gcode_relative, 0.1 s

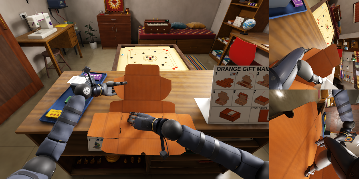R 517 -35 13, 72 -3 -70, 6 100 2, 96, tips 14 -13 123, 18 105 124, 4 106 125, -13 107 122, -28 104 102. L 677 59 141, 22 -97 1, -73 -16 66, 89, tips 16 5 124, 21 -99 125, 4 -99 125, -12 -99 121, -28 -99 105. Base. Head 0 40. Camera 134 0 556, 77 0 -64, 0 -100 0

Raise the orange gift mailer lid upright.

T2 G91 G1 X-8.9 Y-0.2 Z5.7 A0.8 B-3.8 C-1.0 S88.2
